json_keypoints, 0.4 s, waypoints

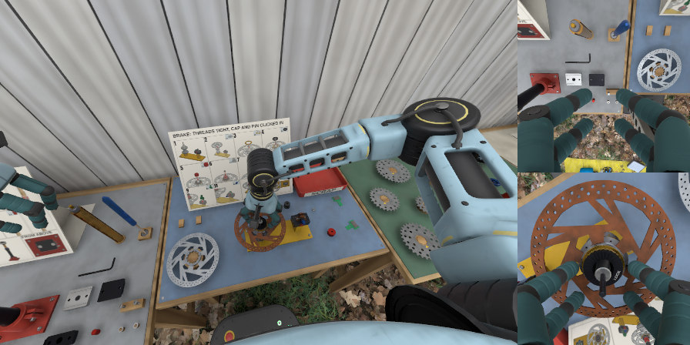R 387 -79 883, 0 0 -100, 42 91 0, 49, tips 19 -33 131, 19 33 131, -19 30 131, -19 -30 131. L 369 352 1098, 0 0 -100, 0 -100 0, 24, tips 19 20 131, 19 -20 131, -19 -20 131, -19 20 131. Base. Camera 129 -15 1398, 64 -14 -76, -21 -98 0
{"right": {"points": [387.7, -78.7, 1003.4, 372.4, -110.3, 883.5, 401.9, -47.4, 883.3], "thumb": [18.8, -33.0, 131.0], "index": [18.6, 32.7, 131.4], "middle": [-18.6, 29.7, 130.5], "ring": [-18.6, -29.6, 130.5]}, "left": {"points": [369.4, 352.1, 1218.3, 369.2, 330.4, 1098.2, 369.1, 373.9, 1098.3], "thumb": [18.6, 20.0, 131.3], "index": [18.6, -19.7, 131.3], "middle": [-18.6, -19.7, 131.3], "ring": [-18.6, 19.7, 131.3]}, "base": [0.0, 0.0, 0.000]}

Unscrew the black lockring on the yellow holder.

{"right": {"points": [384.2, -82.4, 1004.1, 361.5, -108.0, 884.2, 406.7, -57.5, 884.0], "thumb": [18.9, -33.0, 130.9], "index": [18.6, 32.2, 131.4], "middle": [-18.6, 31.7, 130.7], "ring": [-18.6, -31.6, 130.9]}, "left": {"points": [369.3, 352.1, 1218.3, 369.1, 330.2, 1098.3, 369.1, 373.9, 1098.3], "thumb": [18.6, 20.1, 130.8], "index": [18.6, -20.1, 131.5], "middle": [-18.6, -20.1, 131.5], "ring": [-18.6, 20.1, 131.5]}, "base": [0.0, -0.1, 0.000]}
